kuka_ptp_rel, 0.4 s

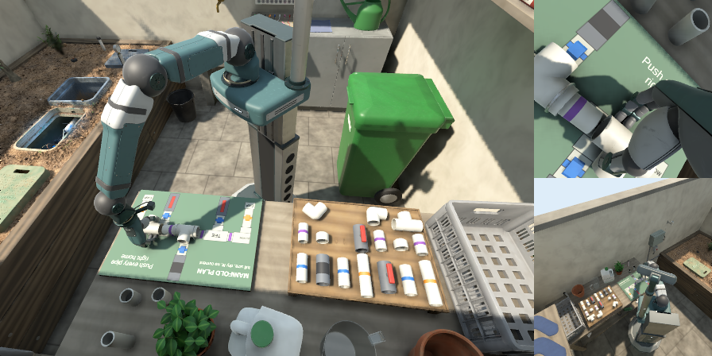R joints -12 74 68 38 -29, 596 115 929, -45 -39 -80, 60 52 -60, 47, tips 16 15 125, 24 77 125, 7 78 125. Torso joints 877. Base. Camera 537 697 1732, -39 -47 -79, -74 67 -2

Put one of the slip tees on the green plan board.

PTP_REL {A1 -0.01, A2 -0.03, A3 0.05, A4 -0.03, A5 0.01}
GRIP(22.7)
SET_thumb({thumb_x -0.8, thumb_y 7.9, thumb_z 0.0})
SET_index({index_x 0.2, index_y -9.7, index_z 0.1})
SET_middle({middle_x 0.0, middle_y -8.5, middle_z 0.0})
